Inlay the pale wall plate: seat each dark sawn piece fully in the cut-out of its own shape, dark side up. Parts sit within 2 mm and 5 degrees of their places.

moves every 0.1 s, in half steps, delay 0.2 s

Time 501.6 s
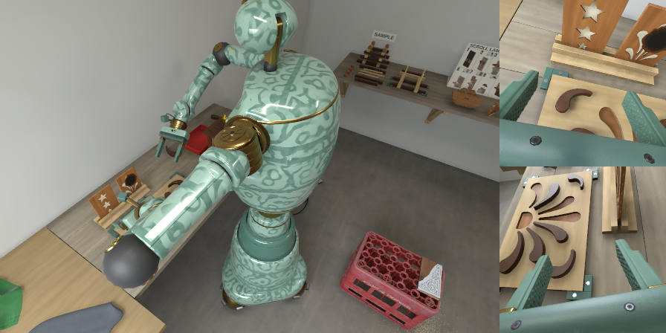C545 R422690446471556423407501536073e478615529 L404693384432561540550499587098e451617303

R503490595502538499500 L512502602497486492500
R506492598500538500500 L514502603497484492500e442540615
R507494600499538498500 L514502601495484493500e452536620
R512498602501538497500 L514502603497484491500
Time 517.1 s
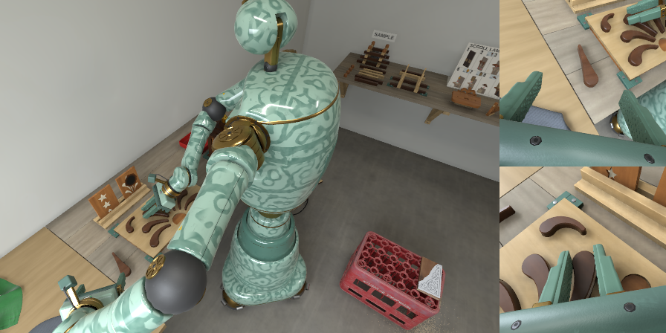C545 R410713392428561467459501591025e471646470 L408687321474562574594499533090e477606289

hold
hold
R501504502502500499510
R501502502502500499508
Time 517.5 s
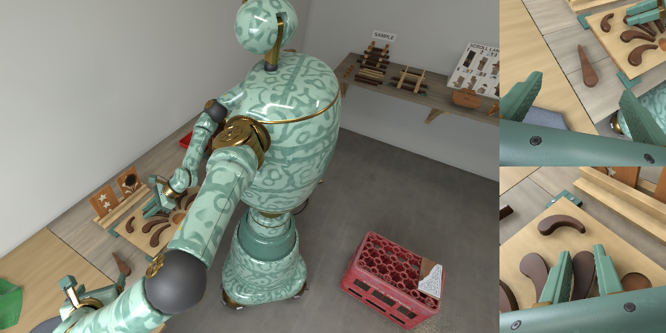C545 R410714392427560467459501591025e472648470 L408687321474562574594499533090e477606289

R500498500
R500494500
R502486499
R502478499
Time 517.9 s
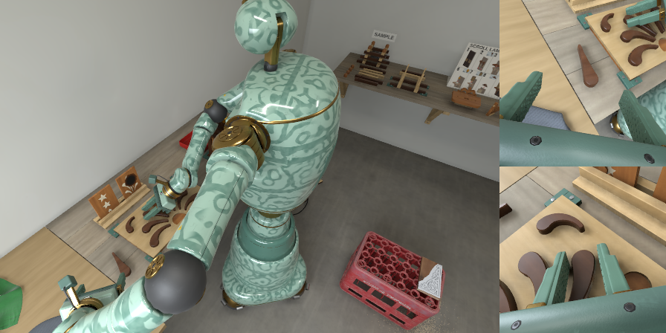C545 R410714392428561468459500591033e472648470 L408688321475562574594499533090e477606289

R500468500496498501500
R499458498492494501500
R499438498490494502500
R497420499485494501500
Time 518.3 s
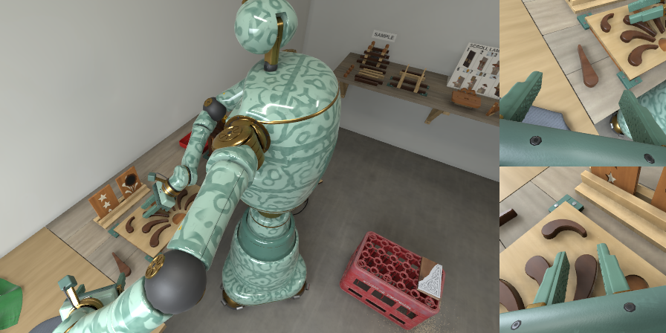C545 R410710392428560467459501591033e471646472 L408687320474562574594499533090e477606289

R494402500482498496500
R492396501478502491500
R488402502476508486500
R488416507477514479500
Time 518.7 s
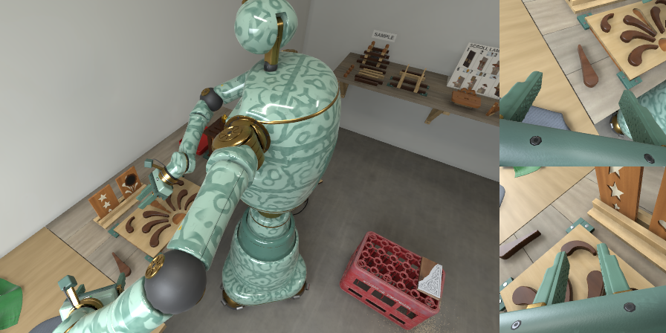C545 R409694391429557458456510589033e467640480 L408687321474562574594499533090e477606289

R488432509478516474500
R488450509479518472500 L501498502500498500500
R489464510481518471500 L497498510503494501500
R489470510481518471500 L494496519507488502500
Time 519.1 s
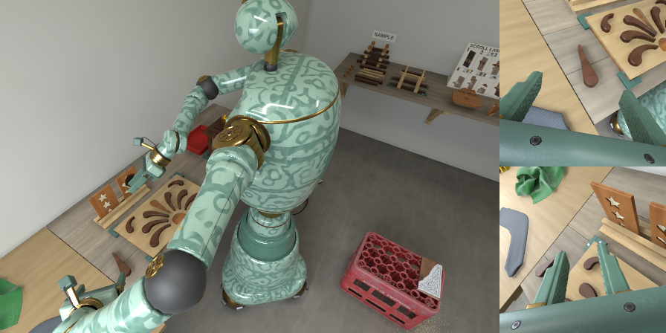C545 R406675393434559454467531589033e464631486 L408687321474562574594499533090e477606289

R491476512481520473500 L489492534508480504500
R494480513483520472500 L485488546508474505460
R494486513483520472500 L481484554508466504460
R492488514483520472500 L478482555505462502460
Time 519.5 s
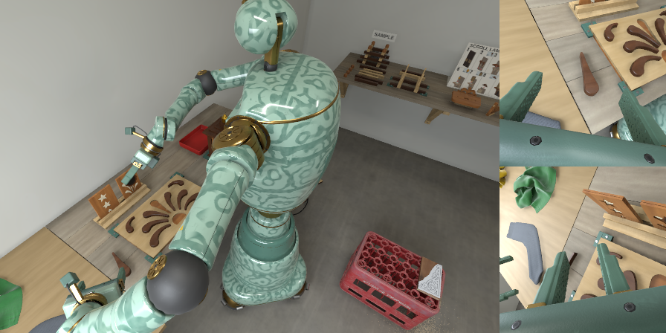C545 R404669395441566454488549587033e462627487 L406687325467559574591499541090e479606288

R494492513481520473500 L475482554501460502481
R495494515483522472500 L475482549497460499500
R495496517484522474500 L477482547497460497500
R495494515484522474500 L476484545494460496500
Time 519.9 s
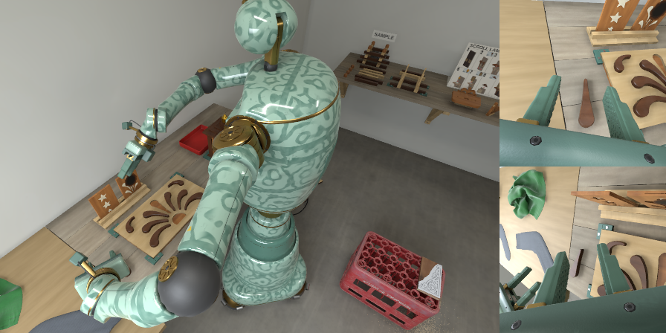C545 R403666397448572454511559580033e462625487 L402683336448556565578499563050e483604287

R495498515484524474500 L477486542493462492500
R497498514484524474500 L476486541492462490500
R497502516485526476500 L477488536494462489500
R498502518485526476500 L479488535493462488500
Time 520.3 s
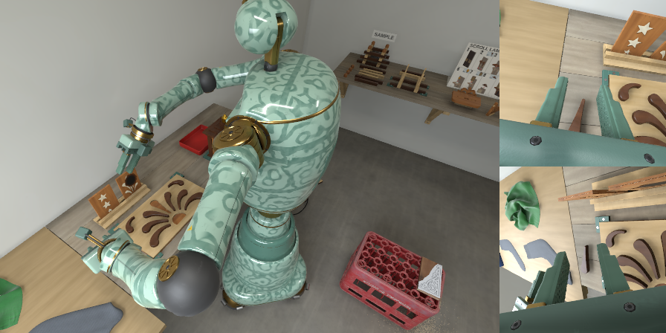C545 R401666400455576453536563569033e462625488 L397680346434560546556498583035e482604288

R496502518487526475500 L480488533493464486500
R496504518487526477500 L482490532494464483500
R495504517487528477500 L482490532496464482500
R496504518487530477500 L484490531495464481500
